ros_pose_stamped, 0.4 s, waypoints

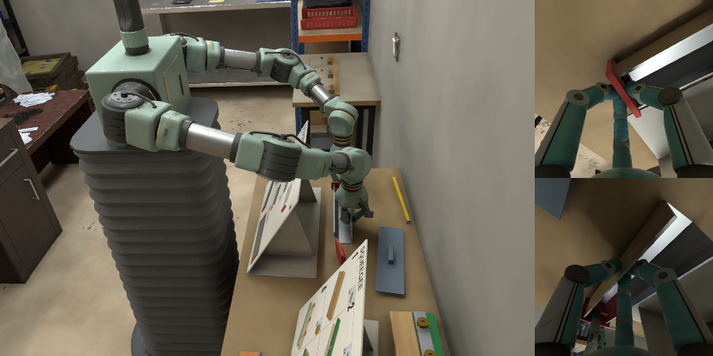R 586 -59 35, 1 21 -98, -100 5 0, 2, tips 0 -11 147, 5 5 147, -7 5 147. L 574 109 41, 1 -11 -99, -3 -99 10, 4, tips 0 10 146, 5 -8 144, -5 -9 143. Base. Camera 470 -1105 909, -10 82 -56, 99 7 -7
right_pose: {position: {x: 0.5863, y: -0.0593, z: 0.0345}, orientation: {x: -0.686, y: 0.720, z: 0.071, w: 0.077}}
right_gripper: {position: 0.0016}
right_thumb: {thumb_x: 0.0000, thumb_y: -0.0109, thumb_z: 0.1466}
right_index: {index_x: 0.0054, index_y: 0.0048, index_z: 0.1468}
right_middle: {middle_x: -0.0068, middle_y: 0.0048, middle_z: 0.1470}
left_pose: {position: {x: 0.5743, y: 0.1094, z: 0.0411}, orientation: {x: 0.998, y: -0.017, z: 0.005, w: 0.053}}
left_gripper: {position: 0.0037}
left_thumb: {thumb_x: 0.0000, thumb_y: 0.0096, thumb_z: 0.1460}
left_index: {index_x: 0.0051, index_y: -0.0084, index_z: 0.1438}
left_middle: {middle_x: -0.0051, middle_y: -0.0086, middle_z: 0.1430}
base: {forward: 0.0000, left: 0.0000, turn_left: 0.000}

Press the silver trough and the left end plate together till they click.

right_pose: {position: {x: 0.5859, y: -0.0613, z: 0.0462}, orientation: {x: -0.686, y: 0.720, z: 0.070, w: 0.077}}
right_gripper: {position: 0.0247}
right_thumb: {thumb_x: 0.0000, thumb_y: -0.0243, thumb_z: 0.1462}
right_index: {index_x: 0.0192, index_y: 0.0116, index_z: 0.1463}
right_middle: {middle_x: -0.0197, middle_y: 0.0121, middle_z: 0.1461}
left_pose: {position: {x: 0.5740, y: 0.1099, z: 0.0417}, orientation: {x: 0.998, y: -0.016, z: 0.005, w: 0.052}}
left_gripper: {position: 0.0190}
left_thumb: {thumb_x: 0.0000, thumb_y: -0.0143, thumb_z: 0.1304}
left_index: {index_x: -0.0172, index_y: 0.0101, index_z: 0.1231}
left_middle: {middle_x: 0.0157, middle_y: 0.0091, middle_z: 0.1243}
base: {forward: 0.0001, left: -0.0002, turn_left: 0.000}
